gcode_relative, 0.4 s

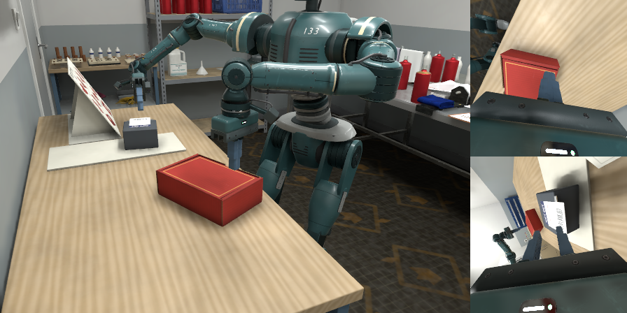R 337 -541 134, 49 73 -48, -25 -41 -88, 30. L 541 139 161, 2 -1 -100, 100 3 2, 0. Base. Camera 1114 659 517, -68 -61 -40, -67 74 1

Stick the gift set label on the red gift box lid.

T1 G91 G1 X-9.6 Y-18.6 Z-9.1 A1.5 B-0.1 C-0.5 S29.8
T2 G91 G1 X0.0 Y0.0 Z0.0 A0.0 B0.0 C0.0 S0.2
